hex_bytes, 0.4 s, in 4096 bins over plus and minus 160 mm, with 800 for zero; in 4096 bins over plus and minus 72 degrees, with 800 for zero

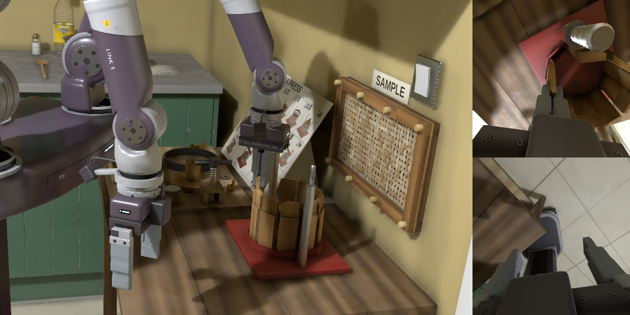R -118 482 864, 0 100 0, -26 0 -96, 94. L 86 476 1250, 0 100 0, 94 0 -35, 7. Base. Camera 624, 2 33 94, 100 -7 0

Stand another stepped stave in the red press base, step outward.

8008008008008008000007FA800874800800800FFF800800800
